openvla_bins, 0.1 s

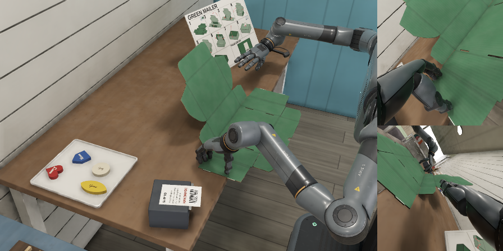R 253 -233 1715, -55 77 32, -42 7 -90, 28, tips 58 103 74, 33 143 96, 6 153 101, -22 145 97. L 94 126 1307, -2 80 60, 67 46 -59, 71, tips 18 -3 123, 28 -91 125, 6 -91 124, -17 -91 121. Base. Camera 1682, 1 -80 -60

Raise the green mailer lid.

145 135 126 123 131 125 77 128 128 128 128 128 128 128 128 128 128 128 128 132 119 120 128 131 130 200 127 128 128 128 128 128 128 128 128 128 128 128 128 128 128
